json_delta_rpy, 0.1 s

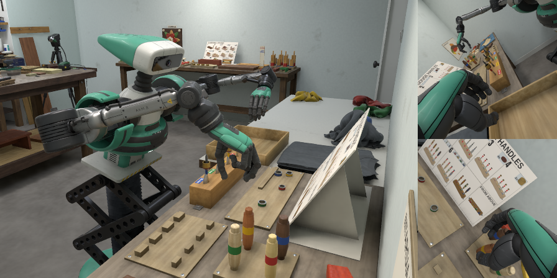R 603 -318 176, -1 2 -100, 92 40 -1, 37, tips 14 21 125, 23 73 126, 7 72 126, -10 41 66, -22 39 60. L 427 291 150, 3 -34 -94, -8 94 -34, 34, tips 15 -22 125, 21 -71 125, 4 -71 126, -12 -72 122, -27 -74 109. Base. Camera 901 -1038 524, -43 84 -32, 89 45 0

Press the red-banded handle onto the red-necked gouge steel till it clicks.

{"right": {"position": {"x": 18.7, "y": -17.8, "z": -2.4}, "rotation": {"roll": -0.1, "pitch": -0.2, "yaw": -2.3}}}
